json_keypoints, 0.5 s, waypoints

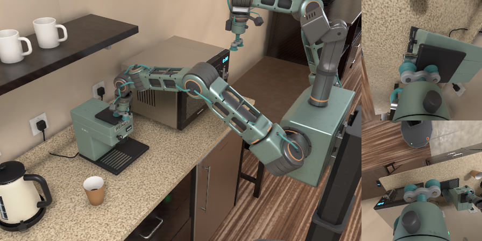R 383 -16 554, 0 0 -100, 0 100 0, 40. L 729 288 266, 25 -1 -97, 97 0 25, 40. Camera -138 1138 1073, 46 -69 -57, -83 -56 1
{"right": {"points": [382.3, -16.3, 673.7, 382.6, -46.1, 553.6, 382.6, 13.9, 553.7]}, "left": {"points": [699.1, 288.3, 382.7, 758.0, 287.8, 274.0, 699.9, 287.6, 259.0]}}

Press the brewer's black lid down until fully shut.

{"right": {"points": [387.7, -14.8, 672.6, 387.6, -44.7, 552.6, 387.6, 15.3, 552.7]}, "left": {"points": [700.4, 288.2, 370.2, 761.6, 287.8, 262.7, 703.8, 287.7, 246.6]}}
